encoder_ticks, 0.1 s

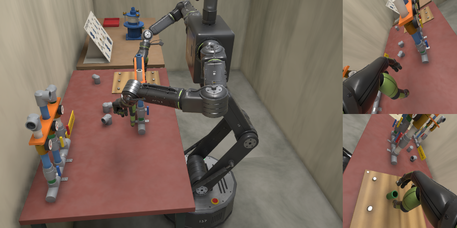R joints 63 91 -91 115 114 -39 -61, 326 -337 868, 0 0 -100, 44 90 0, 43, tips 15 18 124, 23 75 125, 6 76 125, -10 40 66, -21 39 59. L joints 82 82 -88 112 112 -56 -42, 398 301 973, -1 -1 -100, -44 90 0, 64, tips 15 -7 124, 24 -86 125, 7 -86 125, -10 -40 66, -21 -39 60. Torso joints 443. Base. Camera 331 1327 1702, -9 -82 -57, -100 10 2
2759,3087,1014,3356,3341,1601,1354,43,15,18,124,23,75,125,6,76,125,-10,40,66,-21,39,59,2985,2982,1046,3319,3319,1412,1566,64,15,-7,124,24,-86,125,7,-86,125,-10,-40,66,-21,-39,60,443,0,0,2048

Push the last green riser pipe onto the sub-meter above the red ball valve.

2758,3084,1013,3354,3340,1604,1355,43,15,18,124,23,75,125,6,76,125,-10,40,66,-21,40,59,2985,2982,1046,3319,3319,1412,1566,64,15,-7,124,23,-86,125,7,-86,125,-10,-40,66,-21,-39,59,443,0,0,2048
